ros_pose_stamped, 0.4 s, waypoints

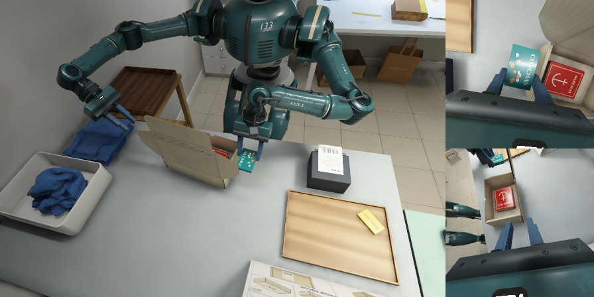R 591 -246 220, 1 72 -70, 100 -1 1, 30. L 498 140 122, 34 1 -94, 7 -100 1, 53. Base. Camera 914 293 734, -52 -32 -79, -42 91 -9
right_pose: {position: {x: 0.5906, y: -0.2462, z: 0.2197}, orientation: {x: -0.652, y: -0.650, z: -0.279, w: 0.271}}
right_gripper: {position: 0.0295}
left_pose: {position: {x: 0.4982, y: 0.1400, z: 0.1217}, orientation: {x: 0.985, y: 0.035, z: 0.171, w: 0.001}}
left_gripper: {position: 0.0531}
base: {forward: 0.0000, left: 0.0000, turn_left: 0.000}

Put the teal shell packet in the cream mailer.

right_pose: {position: {x: 0.5908, y: -0.2462, z: 0.2200}, orientation: {x: -0.653, y: -0.650, z: -0.279, w: 0.271}}
left_pose: {position: {x: 0.4907, y: -0.0018, z: 0.1048}, orientation: {x: 0.986, y: -0.003, z: 0.169, w: 0.009}}
left_gripper: {position: 0.0444}
